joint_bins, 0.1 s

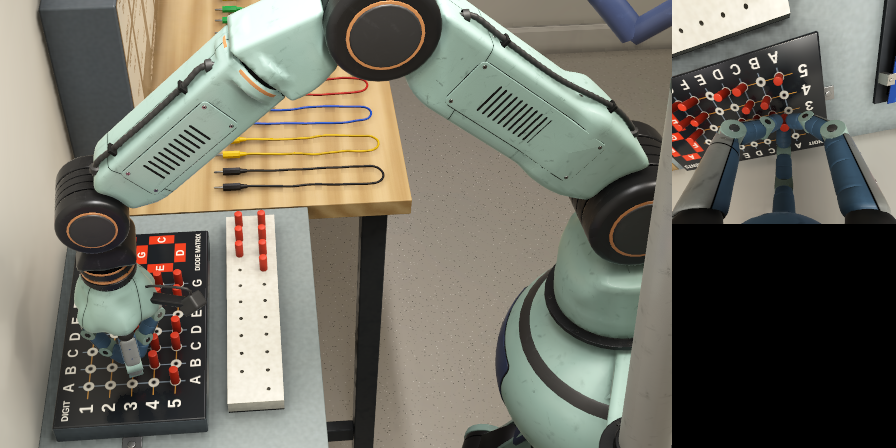R joints -24 36 89 -4 49 -40, 491 228 80, -1 -1 -100, 40 92 -1, 4, tips 0 -10 145, 10 5 145, -8 5 145. Torso joints 288. Base. Camera 57 838 1036, 20 -67 -72, -96 -29 1

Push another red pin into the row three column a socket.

128 129 127 128 128 128 22 128 128 128 128 128 128 128 128 128 128 128 128 128
